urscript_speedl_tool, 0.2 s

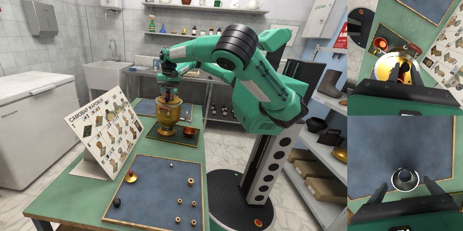R -4 452 1089, 0 100 0, 98 0 -21, 102. L -12 294 805, 0 100 0, -99 0 -16, 31. Base. Camera 541, 3 44 90, 100 -8 0

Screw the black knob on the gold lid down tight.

speedl(in_tool([0.000, 0.000, 0.000, 0.00, 0.00, 0.00]), a=5) # right
rq_move(18) # right
speedl(in_tool([0.001, 0.002, 0.001, 0.01, 0.01, -0.02]), a=5) # left
rq_move(207) # left
set_base([0.000, 0.000, 0.00])
